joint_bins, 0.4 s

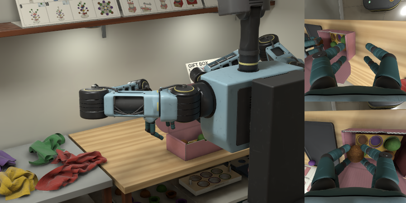R joints 105 30 -115 106 -88 84 162, 438 -147 121, 1 -26 -97, -2 97 -26, 22, tips 19 -18 131, 19 20 131, -19 20 131, -19 -19 130. L joints 93 60 -101 120 -76 57 144, 408 102 154, 0 -50 -87, 0 87 -50, 46, tips 18 31 131, 19 -31 131, -19 -31 131, -19 30 131. Torso joints 738. Base. Camera -972 952 827, 82 -47 -32, -51 -86 -3

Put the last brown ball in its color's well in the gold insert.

127 125 129 127 128 129 130 16 128 128 128 128 128 128 128 128 128 128 128 128 128 128 128 128 128 128 128 106 128 128 128 128 128 128 128 128 128 128 128 128 128 128 128 128
